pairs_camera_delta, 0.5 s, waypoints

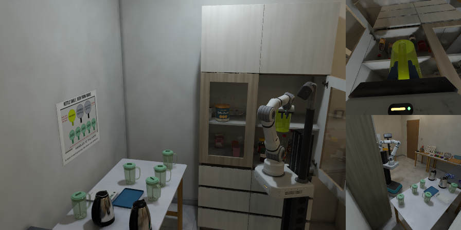R 887 15 2278, 16 63 76, -97 -5 24, 24. Base. Camera 1255, -1 -96 -27

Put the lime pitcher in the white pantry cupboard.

position x=-31 y=-56 z=+187 rotation rx=+0.3 ry=-0.7 rz=-0.4 grip=-24
